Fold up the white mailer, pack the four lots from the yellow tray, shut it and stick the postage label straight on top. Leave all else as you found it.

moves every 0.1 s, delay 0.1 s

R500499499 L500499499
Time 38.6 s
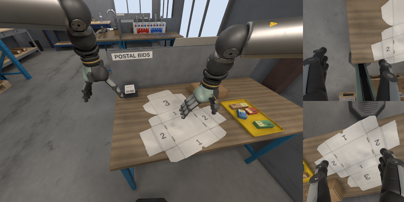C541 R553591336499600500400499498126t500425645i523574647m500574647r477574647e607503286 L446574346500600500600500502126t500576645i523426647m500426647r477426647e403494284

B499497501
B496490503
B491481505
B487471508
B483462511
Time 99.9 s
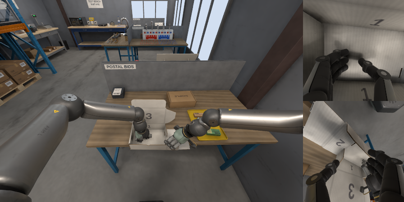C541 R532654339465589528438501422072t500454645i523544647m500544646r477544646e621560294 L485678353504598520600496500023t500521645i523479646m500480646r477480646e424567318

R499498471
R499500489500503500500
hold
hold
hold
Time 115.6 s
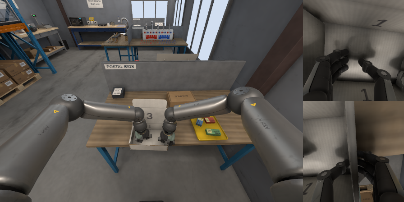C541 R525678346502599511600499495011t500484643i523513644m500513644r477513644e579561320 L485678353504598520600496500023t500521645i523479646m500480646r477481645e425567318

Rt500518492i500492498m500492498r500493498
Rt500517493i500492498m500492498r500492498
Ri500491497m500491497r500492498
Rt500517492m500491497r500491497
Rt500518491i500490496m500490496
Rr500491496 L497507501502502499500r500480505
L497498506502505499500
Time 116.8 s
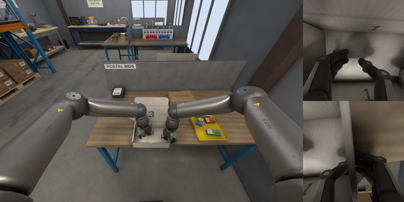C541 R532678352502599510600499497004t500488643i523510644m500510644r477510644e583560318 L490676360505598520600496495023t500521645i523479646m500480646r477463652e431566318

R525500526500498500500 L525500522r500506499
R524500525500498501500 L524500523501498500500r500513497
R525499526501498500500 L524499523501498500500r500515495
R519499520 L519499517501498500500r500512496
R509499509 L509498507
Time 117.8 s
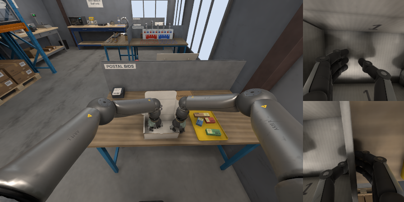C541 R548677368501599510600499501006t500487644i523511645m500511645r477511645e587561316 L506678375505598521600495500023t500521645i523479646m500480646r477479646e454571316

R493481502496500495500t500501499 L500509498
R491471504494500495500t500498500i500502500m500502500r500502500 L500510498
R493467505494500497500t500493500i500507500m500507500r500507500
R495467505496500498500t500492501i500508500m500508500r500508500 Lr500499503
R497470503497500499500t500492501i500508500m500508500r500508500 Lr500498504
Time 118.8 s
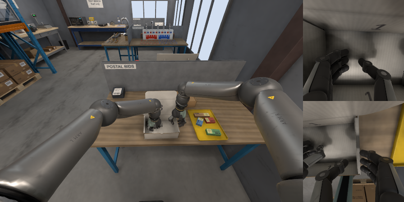C541 R544658371495600500600505501028t500478644i523524647m500524647r477524646e586551318 L506678376504598520600496500023t500521645i523479646m500480646r477482644e456572317

R492496500499500516500 Lr500494505
R495499500499500514500 Lr500494505
R499501500500500513500 Lr500493505
R500504500500500513500
R503510499499500514500 Lr500492505
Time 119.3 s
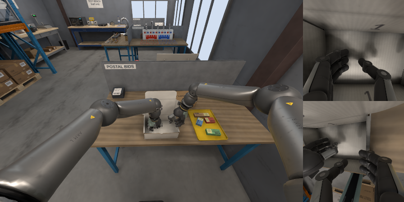C541 R540656371468595500595532502028t500477645i523522647m500522647r477522647e597555313 L506678376503598520600497500023t500521645i523479646m500480646r477482646e456572317

R503512500499500511500
R502512500
R501514500 Lr500492504
R501518500500500500500i500504501m500504501r500503501 Lr500492504
R501519499i500506502r500505502
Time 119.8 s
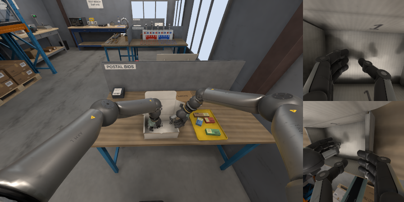C541 R541660372455589499589545502023t500477645i523517645m500518645r477518645e601561311 L506678377503598521600496500023t500521645i523479646m500480646r477481647e456572318

Ri500509502m500508502r500508503
Ri500511503m500511503r500511504 Lr500491503
Ri500513503m500513504r500513504
Ri500515504m500515504r500514504
R499519499i500517504m500516505r500516505
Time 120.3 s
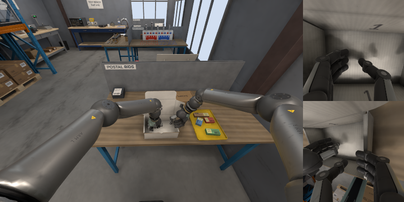C541 R541660373455589500589545502020t500477645i523514644m500514644r477515644e601561312 L506678377504598521600496500023t500521645i523479646m500480646r477480647e456573318

R500522499i500518505m500517505r500517505
R501524499i500519505m500518505r500518505
Ri500520505m500519505r500519505
Ri500521505m500520505r500520505
Ri500522504m500521505r500521505 Lr500490503
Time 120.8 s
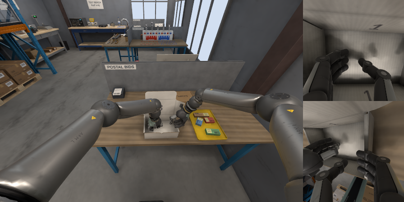C541 R541660373456590500590544502022t500477645i523516645m500516645r477516645e601561313 L506678378504598522600496500023t500521645i523479646m500480646r477480647e457573319

R501516499i500522504m500522504r500521505
R499499499i500523504m500522504r500522505
R499492500i500521503m500520503r500520504 Lr500490504
R502495500 Lr500489505
Ri500508500m500508500r500507500 Lr500488506
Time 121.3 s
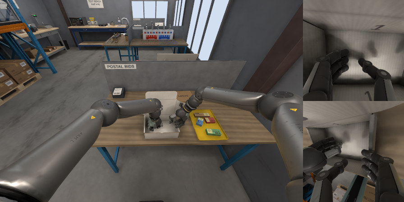C541 R540658372456590499590544502034t500477645i523529648m500529649r477529649e602559311 L506678376504598520600496500023t500521645i523479646m500480646r477482645e456572317

R504501497i500503500m500503500r500503499 Lr500488506
Ri500501500m500499500r500500499 Lr500488506
Ri500498500m500497500r500498499
R501493499i500496500m500496500r500496499 L500496497r500488505
R500476498i500495499m500495499r500494499 L501472497
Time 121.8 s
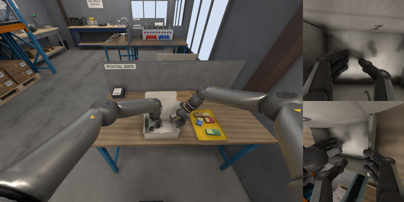C541 R540657371454589499589546502038t500477645i523533649m500532649r477532649e603559310 L506678376504598520600496500023t500521645i523479646m500480646r477480646e456572317

R498467496500502500500i500492498m500492498r500492498 L500451497501499498500
R498473493499504499500i500492498m500492498r500492498 L498442494501496497500r500506497
R505487491496507498500 L490451485500490496500r500510496
R516500491493513498500 L477464477499482493500r500510496
R526507492491520498500i500498500 L467476474498477491500t500502500i500499500m500499500r500504498
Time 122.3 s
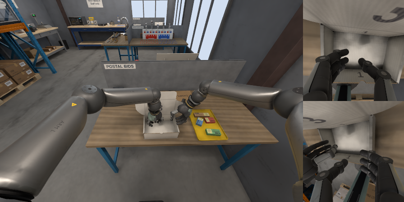C541 R540646369455589500589545497030t500477645i523525647m500524647r477524647e607553306 L506658373506597522600493504024t500521645i523479646m500480646r477472650e443558319

R532509493488525497500 L463487475498476490500
R530506495487529497500t500499500i500501500m500501500r500501500 L465495478498477491500t500504500i500497500m500496500r500497500
R522502497487532497500i500501500 L468498483497479492500
R515500499488533496500t500498500i500502500e503503498 L469500486497480492500t500504500i500497500m500496500r500497500
R511500500488533496500t500498500r500501500e500502500 L468500488497480492500t500504500i500496500m500496500r500496500
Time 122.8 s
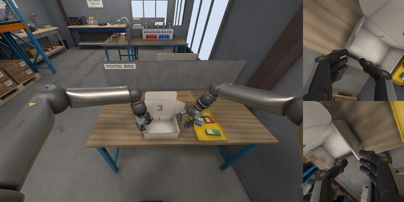C541 R556649366459591501576535445029t500476645i523523647m500523647r477523646e614556300 L488649360513597522585478547029t500524645i523477646m500477646r477477647e415557316

R511500501487534496500t500498500i500502500m500502500r500502500e498504502 L467501488497481492500r500497500
R511500501487535497500t500498500i500501500e497503501 L466500488498481492500t500505500i500495500m500495500r500495500e462505482
R510498502488534497500t500498500i500502500r500502500e497503504 L467500488497480492500t500503500i500497500m500497500r500497500
R509499501488533497500i500501500 L469500488496479491500t500506500i500494500m500495500r500495500
R509500501487533496500t500498500i500502500m500502500r500502500 L469500488495477490500t500503500i500497500m500498500r500498500
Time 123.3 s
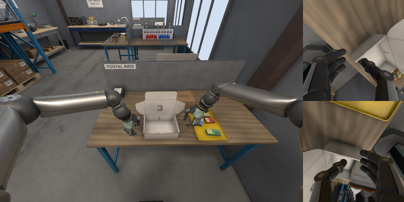C541 R563649367466594503529513405034t500474645i523525647m500525647r477525646e615558299 L471649355519595524558470575040t500529645i523472646m500472646r477472647e394560306

R509499502487534496500r500501500 L469498489495474489500t500505500i500495500m500495500r500495500
R509499501488534497500t500498500i500502500r500502500 L469497488494472488500t500503500i500498500m500498500r500498500
R510500501489535497500r500501500 L469495488493471487500t500505500i500495500m500495500r500495500
R510500500491535497500t500498500m500501500r500502500 L470494488492471487500t500503500i500498500m500497500r500498500
R509499500492535497500i500501500r500501500 L470493488492471487500t500505500i500495500m500494500r500495500
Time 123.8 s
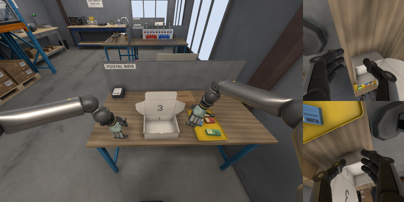C541 R568649368472596501466491406038t500472645i523527647m500527647r477527647e614560301 L455648349527593525509472596049t500534645i523467646m500468646r477467647e375563290

R510499500492534497500t500498500i500501500m500502500r500501500 L470491488492472487500t500503500i500498500m500497500r500498500
R510500501492535496500r500501500e496497503 L469487488491472487500t500505500i500495500m500495500r500495500
R509499501492535496500i500502500m500502500r500502500e496494503 L469482488490472487500t500503500i500498500m500498500r500497500e481490466
R509499501493536496500t500499500e495493506 L469478488489472486500t500505500i500495500m500495500r500494500
R508499501493535497500t500498500m500502500e494493506 L471474489490473487500t500503500i500498500m500498500r500498500
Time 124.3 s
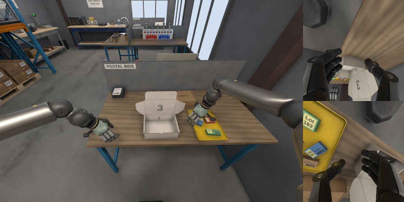C541 R574649369479598502416483449041t500470645i523528647m500529647r477529647e614560301 L438642343536590527453493588060t500539645i523462646m500462646r477462647e362562271

R509500500493535497500r500501500e494493506 L472472488490473487500t500505500i500495500m500495500r500495500
R510500500493536497500i500501500r500501500e494495506 L478476490492478490500t500508500i500492500m500493500r500493500
R510499501493536497500r500501500e493497507 L489487495496489495500i500492500m500493500r500492500
R510500501494536497500t500498500i500502500m500501500r500502500e494498505 Lt500506500
R510501501496536497500e498499501
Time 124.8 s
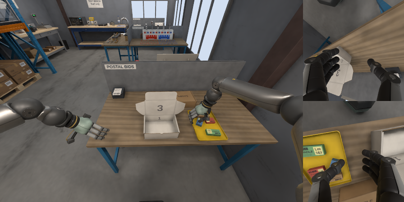C541 R579649370485599501402485514045t500468645i523530647m500530647r477530647e612557303 L426630339542586529423516562074t500546645i523455647m500455647r477455647e356557256

R509501501498536497500i500502500m500502500r500502500e501502500
R509503499498535497500e499499501 Lm500499500
R509502499497535497500t500498500i500502500m500502500r500502500
R509502501498536496500r500501500
R510506500498536496500t500498500m500502500r500502500e495504505
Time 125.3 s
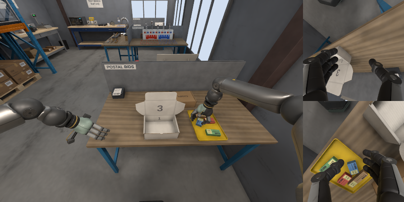C541 R584651371491600502432492572048t500467645i523532647m500532647r477532647e612557303 L426631339542586529423516562079t500549645i523452646m500453646r477452647e356558256

R510505501498536497500r500501500e494499506
R510504501498536497500t500498500i500502500r500502500e492498507
R510505500497537497500r500501500e489502509
R507504500498529498500e491503507
R503502499499514499500e494502504
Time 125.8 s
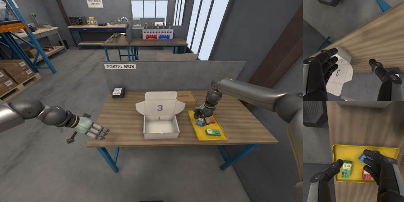C541 R589654372499600501491499600051t500465645i523534647m500534647r477534647e609557305 L426631339542586529423516562079t500549645i523452646m500452646r477452647e356557256

hold
hold
hold
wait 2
R501499498
hold
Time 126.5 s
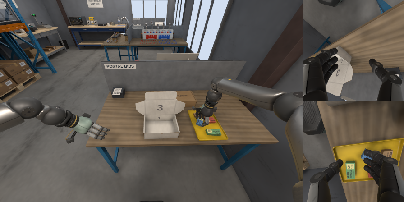C541 R590653372499600500504500600052t500464645i523534647m500534647r477534646e609556306 L426630339542586529423516562079t500549645i523452646m500452646r477452647e356557256

R501499498
hold
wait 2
B506496500
B517490500
B529482500
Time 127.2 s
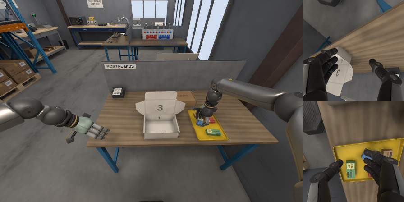C541 R590653372500600500504500600052t500464645i523534647m500534647r477534646e609556306 L426630339542586529423516562079t500549645i523452646m500452646r477452647e356557257

B538477501
R503503503500500500500 B545473501
B547472500
B544472500
B540475501
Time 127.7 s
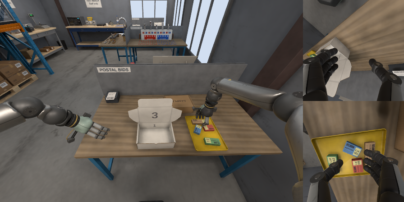C541 R590654372500600500504500600052t500464645i523534647m500534647r477534646e608556305 L426630339542586529423516562079t500549645i523452646m500452646r477452647e356557256

B532481501
B522487500
B509494500
hold
hold
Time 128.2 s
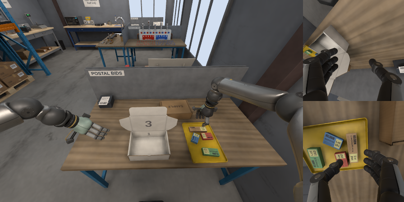C541 R590654371500600500504500600052t500464645i523534647m500534647r477534646e609556303 L426630338542586529423516562079t500549645i523452646m500452646r477452647e355557254

hold
hold
hold
hold
R501499498
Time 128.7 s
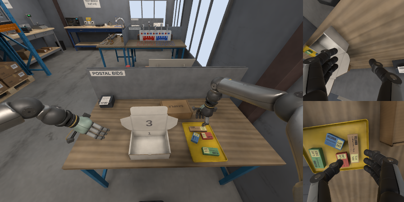C541 R590653372500600500504500600052t500464645i523534647m500534647r477534646e609556305 L426630339542586529423516562079t500549645i523452646m500452646r477452647e356557256

hold
hold
R500514498t500499500m500501500r500501500
R500531499i500501500m500502500r500502500
R500538499
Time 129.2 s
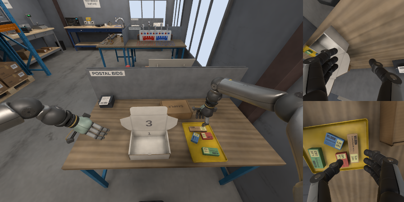C541 R590655372500600500504500600052t500464645i523534647m500534647r477534646e609557306 L426630339542586529423516562079t500549645i523452646m500452646r477452647e356557256

R500534499t500501500i500500499m500500499r500500501
R501528498t500501500i500499500r500499500
R501520498t500502500i500498500m500498500r500498500
R500517499t500502499i500499500m500499500
R500515499t500507499i500497500m500497500r500497500
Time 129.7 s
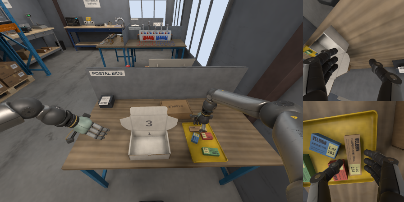C541 R590673371500600500504500600052t500464645i523534647m500534646r477535647e605567307 L426630339542586529423516562079t500549645i523452646m500452646r477452647e356557256

R500510499t500502500i500499500m500499500r500499500
Rt500499500
hold
Rt500501500i500498500m500499500r500498500
Rt500506500i500495500m500495500r500495500
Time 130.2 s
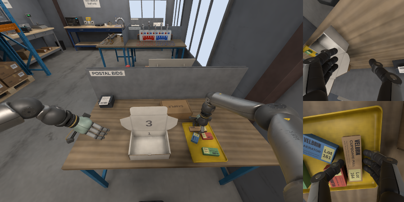C541 R590677371500600500504500600049t500466644i523533647m500533646r477533647e603570307 L426630339542586529423516562079t500549645i523452646m500452646r477452647e356557256

Rt500509500i500491500m500492500r500491500
Rt500510500i500490500m500489500r500489500
Rt500503500i500498500m500499500r500498500
Rt500507498i500498499m500498499r500498499
Rt500513496i500496498m500497498r500496498
Rt500513496i500494498m500495499r500494498
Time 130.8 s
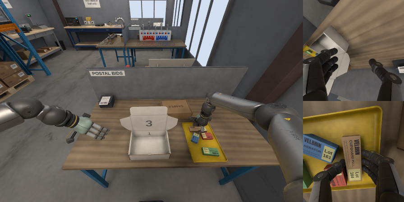C541 R590677371500600500504500600037t500472645i523527647m500527646r477527647e603570307 L426630339542586529423516562079t500549645i523452646m500452646r477452647e356557256

Rt500515496i500491498m500492499r500491498
Rt500514496
Rm500492498
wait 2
R500485499
R498469499500498500500e506481498
R487454499502493502500e511471498
R475448496503487505500e514470495
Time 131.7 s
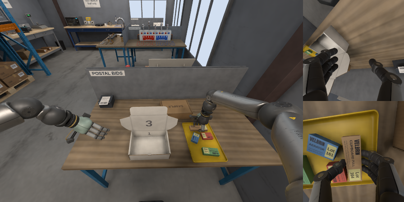C541 R590671371500600500502500600035t500474644i523526646m500526646r477526647e605566307 L426630339542586529423516562079t500549645i523452646m500452646r477452647e356557255

R470454493503481505500e511477493
R470464489503477504500
R473473480504475504500
R475478470504474504500
R477483463504474504500
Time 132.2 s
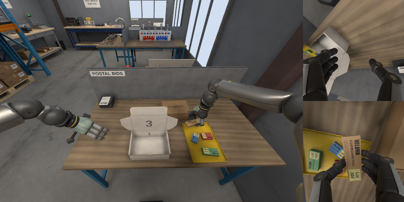C541 R575650367492599505467492594035t500474644i523526646m500526646r477526647e614554301 L426631339542586529423516562079t500549645i523452646m500452646r477452647e356557256

R479488461504474503500
R480493463504474502500
R480497465503474500500e506495493
R480499466502473499500
R479499468502473498500
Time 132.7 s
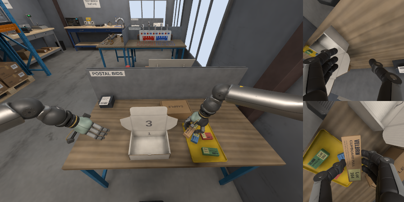C541 R563645348485599507427484567035t500474644i523526646m500526646r477526647e622551293 L426630339542586529423516562079t500549645i523452646m500452646r477452647e356557256

R476499472503473498500
R472499475503473499500
R468499480503474499500
R462499485502475498500
R451500491501482498500e462496533
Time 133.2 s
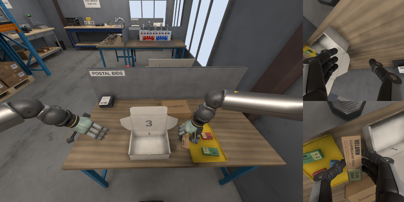C541 R549645334485599505404485522035t500474644i523526646m500526646r477526647e619550296 L426630339542586529423516562079t500549645i523452646m500452646r477452647e356557256

R442502497499490498500e449497538
R435503500499495497500e437500540
R433504502499497497500e432505535
R434505505499497498500e432504528
R435508507499497498500e429507521
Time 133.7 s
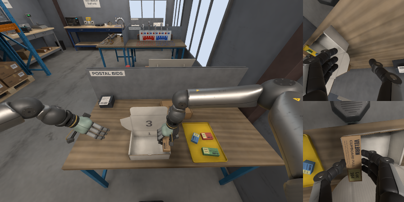C541 R517646333490599502401490502035t500474644i523526646m500526646r477526647e591550315 L426630339542586529423516562079t500549645i523452646m500452646r477452647e356557256

R436506512500498499500e430505514
R440507513500498499500
R464502509
R489501502
hold
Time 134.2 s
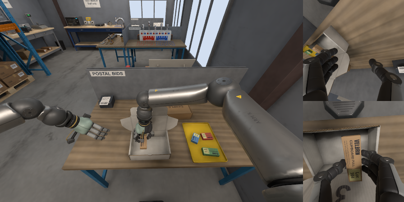C541 R487651339493600500400493498035t500474644i523526646m500526646r477526647e559554322 L427631339542586529423516562079t500549645i523452646m500452646r477452647e357557256

hold
hold
hold
R509505500
R518510502500499500500
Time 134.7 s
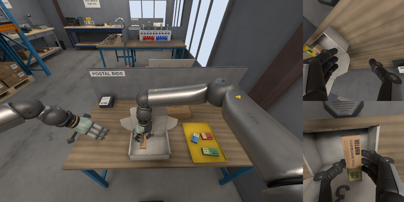C541 R487651339493600500400493498035t500474644i523526646m500526646r477526647e558554322 L427631339542586529423516562079t500549645i523452646m500452646r477452647e356557256

R520513502
R516514501
R509516500
R503518499
R500523499
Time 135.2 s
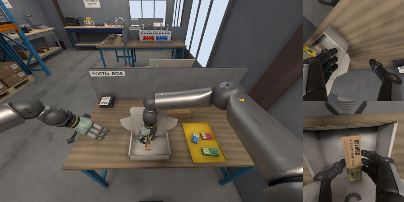C541 R494659340493600500400493498035t500474644i523526646m500526646r477526647e564558322 L427631339542586529423516562079t500549645i523452646m500452646r477452647e356557256

R500527499
R502530499
R502532498
R501524498e492512499
R500514499t500511497i500494499m500494499r500494499e492507500
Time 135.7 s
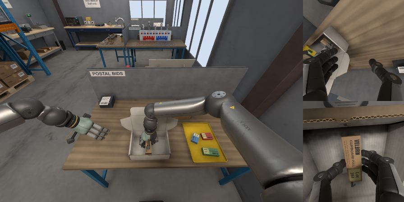C541 R495674340493600500400493498035t500474644i523526646m500526646r477526647e562568321 L427631339542586529423516562079t500549645i523452646m500452646r477452647e356557256

R500506500t500504499i500498500m500498500r500498500
Rt500499500i500501500m500501500r500501500
hold
Rt500499500i500501500m500501500r500501500
Rt500499500
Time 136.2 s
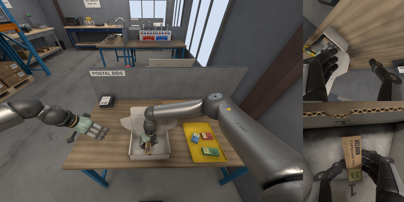C541 R494678340493600500400493497038t500472644i523527647m500528647r477528647e560569321 L427630339542586529423516562079t500549645i523452646m500452646r477452647e356557256

Rt500497500i500502500m500502500r500502500
hold
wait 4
Rt500499501
Ri500501500
R502498499
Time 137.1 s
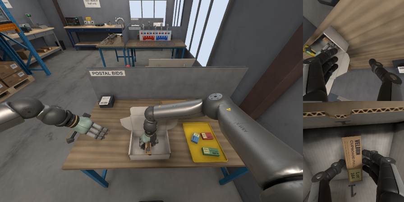C541 R494678340493600500400493497043t500469645i523530647m500530647r477530647e560569321 L427630339542586529423516562079t500549645i523452646m500452646r477452647e356557256

hold
R501499500
hold
hold
R501474499
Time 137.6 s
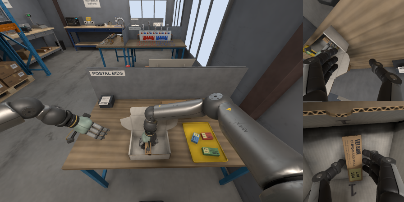C541 R494677340493600500400493497044t500468645i523530647m500530647r477530647e561569321 L427630339542586529423516562079t500549645i523452646m500452646r477452647e356557256

R502450499
R504445498
R508451496t500499500m500501500e512470502
R513462496
R519473496500501500500i500501500r500501500
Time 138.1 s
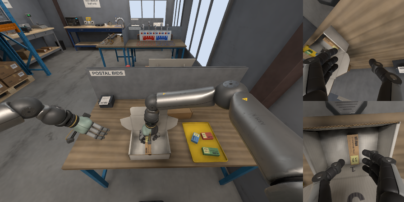C541 R496654340492600501400493497044t500468645i523530647m500530647r477530647e566556322 L427630339542586529423516562079t500549645i523452646m500452646r477452647e356557256

R528482494500503501500t500499500m500501500
R537487493500505502500
R549490492501505503500t500498500i500502500m500502500r500502500
R558492491501505503500t500499500i500501500m500501500r500501500e560494479
R561494491501505503500t500497500i500503500m500503500r500503500e560494473
